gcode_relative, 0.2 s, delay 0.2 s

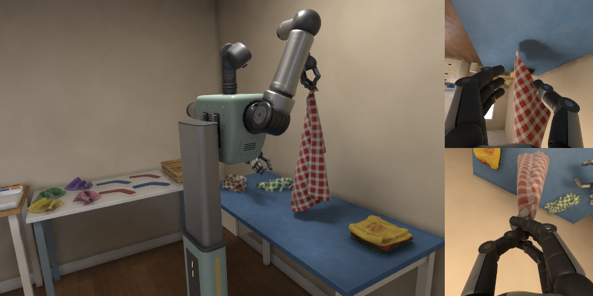R 504 -45 1545, 41 0 -91, -41 89 -19, 0, tips 0 1 141, 23 -6 141, 0 16 149, -23 -5 141. L 427 223 1081, 12 -73 -67, 99 17 -1, 50, tips 0 34 145, 23 -33 147, 0 -33 147, -23 -33 147. Base. Camera -630 -1044 1559, 51 84 -21, 85 -53 -5

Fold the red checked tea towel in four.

T2 G91 G1 X0.0 Y0.0 Z0.0 A0.0 B0.0 C0.0 S50.2
